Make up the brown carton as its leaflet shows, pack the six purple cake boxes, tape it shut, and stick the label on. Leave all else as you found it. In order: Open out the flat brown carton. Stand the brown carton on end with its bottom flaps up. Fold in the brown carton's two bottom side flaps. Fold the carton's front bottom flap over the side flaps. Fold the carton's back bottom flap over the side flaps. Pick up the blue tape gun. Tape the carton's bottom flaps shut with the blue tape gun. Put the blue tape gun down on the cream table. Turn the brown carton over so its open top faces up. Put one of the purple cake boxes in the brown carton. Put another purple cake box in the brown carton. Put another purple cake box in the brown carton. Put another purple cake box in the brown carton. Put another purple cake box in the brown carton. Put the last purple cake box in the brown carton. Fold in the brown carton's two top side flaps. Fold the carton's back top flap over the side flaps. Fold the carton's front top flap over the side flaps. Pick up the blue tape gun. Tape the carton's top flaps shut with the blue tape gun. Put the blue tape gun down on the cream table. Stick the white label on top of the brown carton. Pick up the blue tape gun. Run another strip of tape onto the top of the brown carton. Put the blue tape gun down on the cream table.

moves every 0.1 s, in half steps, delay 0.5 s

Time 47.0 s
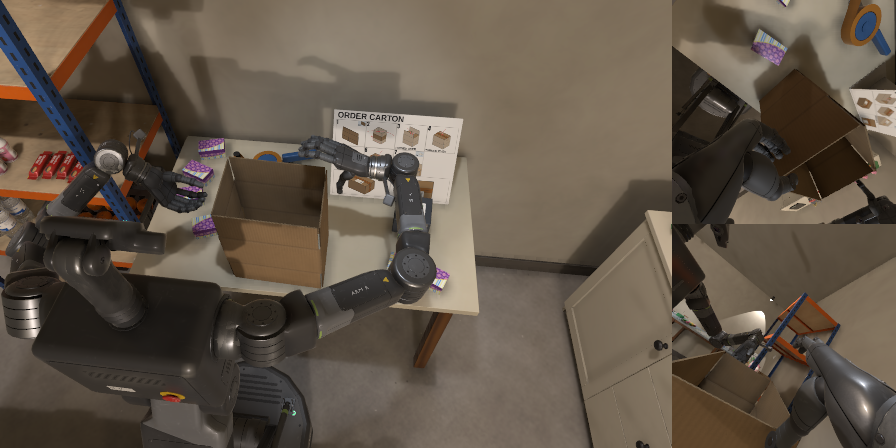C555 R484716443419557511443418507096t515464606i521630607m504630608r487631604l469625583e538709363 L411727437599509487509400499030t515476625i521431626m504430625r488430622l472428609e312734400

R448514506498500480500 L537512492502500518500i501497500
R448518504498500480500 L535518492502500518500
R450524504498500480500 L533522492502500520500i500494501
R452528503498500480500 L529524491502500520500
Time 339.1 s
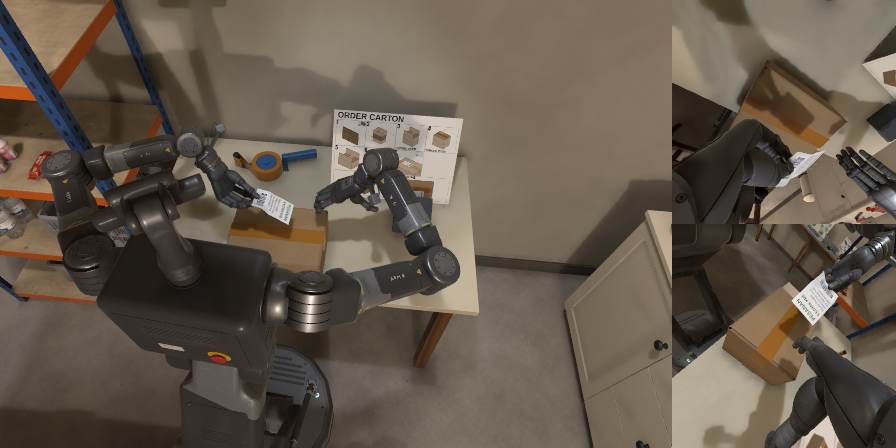C555 R504757444511599500401511502096t515464606i521630607m504630608r487631604l469625583e554725380 L440739443589526462527404496000t515458624i521447625m504448625r487452622l472450610e331705431

hold
hold
L524522529
L547548557
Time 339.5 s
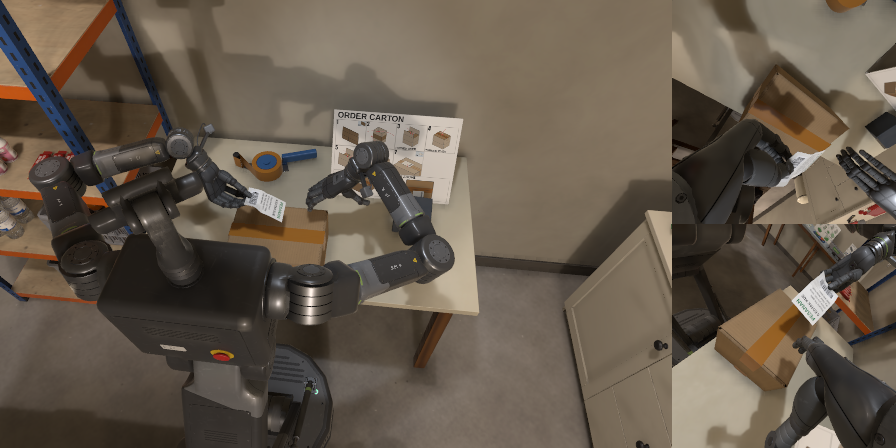C555 R500757447511599500401511498096t515464606i521630607m504630608r487631604l469625583e553725384 L437739444590526465527404497000t515458624i521447625m504448625r487452622l472450610e328705428

L541574548
L520582524502498501500
L504558505
L497520498
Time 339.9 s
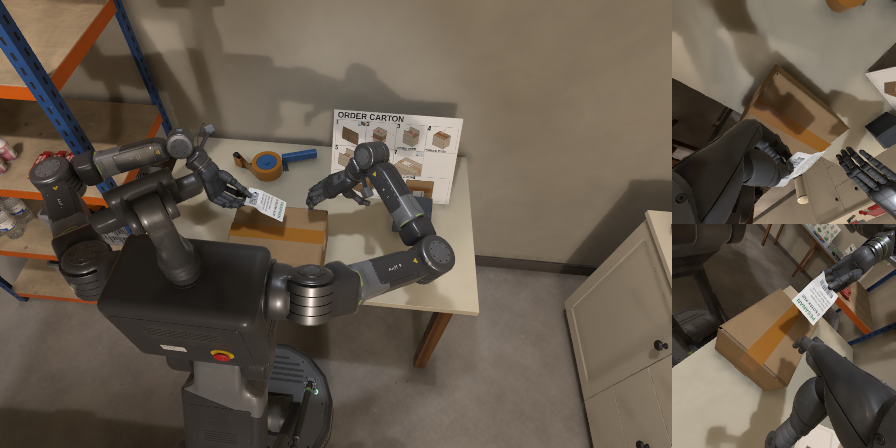C555 R501757446511599500401511499096t515464606i521630607m504630608r487631604l469625583e553725384 L437740444590526465527404497000t515458624i521447625m504448625r487452622l472450610e328705428

Lt502488496
hold
E498500
E482500
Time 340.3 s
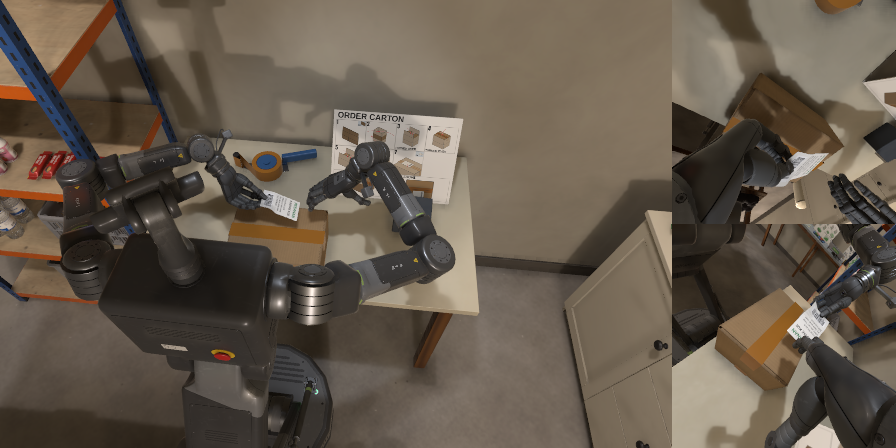C555 R501757447511599500401511499096t515464606i521630607m504630608r487631604l469625583e553725384 L445756453590527465527404497000t515458624i521447625m504448625r487452622l472450610e338714432

E453500
E418500
E390500
E375500
